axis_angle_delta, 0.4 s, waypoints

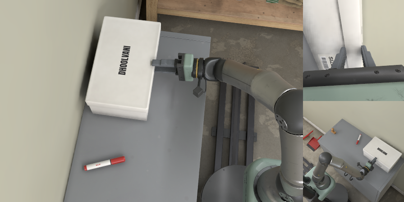R 509 -315 117, 99 0 -15, 15 0 99, 35. Camera 469 184 1133, 4 -35 -94, -99 -13 1

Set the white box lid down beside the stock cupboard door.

position: -0.7 0.0 4.0; rotation: 0.03 -1.00 0.00 1.4; gripper: 0.0
